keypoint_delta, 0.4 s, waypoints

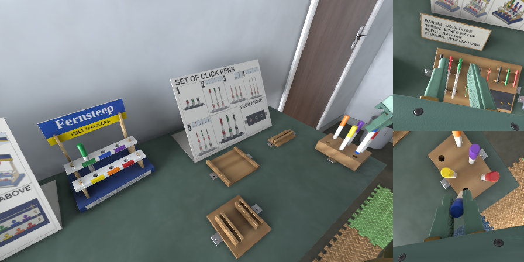R 539 320 449, -5 94 34, 99 0 15, 13. L -529 242 -89, -23 91 35, 83 0 55, 26. Base. Head -33 37. Camera 485, 0 60 80, 100 0 0

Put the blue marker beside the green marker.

R380457444505501497479501497 L500500500 B500500500 E501500
